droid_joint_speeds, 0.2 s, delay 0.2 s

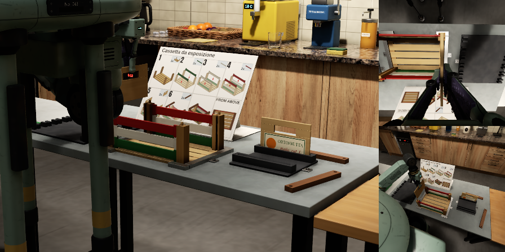R joints -90 109 57 112 58 111 145, 545 179 239, 0 0 -100, -3 100 0, 5. Torso joints 590. Base. Camera -871 -1167 522, 77 60 -24, 62 -79 1

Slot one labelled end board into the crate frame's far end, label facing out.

[0.00, -0.01, 0.01, 0.00, 0.01, 0.00, 0.01, 1.00, 0.000, 0.000, 0.000, 0.00]
